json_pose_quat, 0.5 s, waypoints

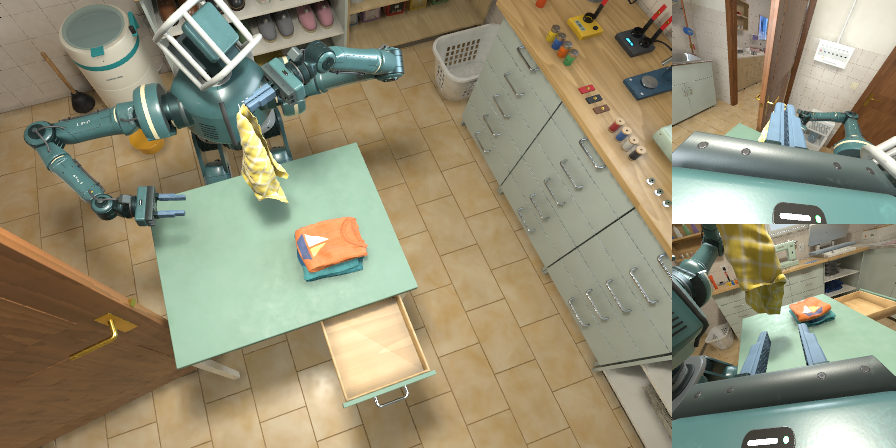R 352 -188 1033, 15 98 -15, 99 -15 1, 40. L 318 88 1363, 41 -91 -8, -91 -41 -1, 3. Base. Camera 1015 108 2184, -39 10 -92, 26 97 0
{"right": {"position": [0.352, -0.188, 1.033], "rotation": [0.422, -0.571, -0.497, -0.499], "gripper": 0.040}, "left": {"position": [0.318, 0.088, 1.363], "rotation": [0.368, 0.615, -0.402, 0.570], "gripper": 0.003}, "base": [0.000, 0.000, 0.000]}

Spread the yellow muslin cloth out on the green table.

{"right": {"position": [0.351, -0.181, 1.033], "rotation": [0.437, -0.556, -0.490, -0.509]}, "left": {"position": [0.323, 0.085, 1.369], "gripper": 0.005}}
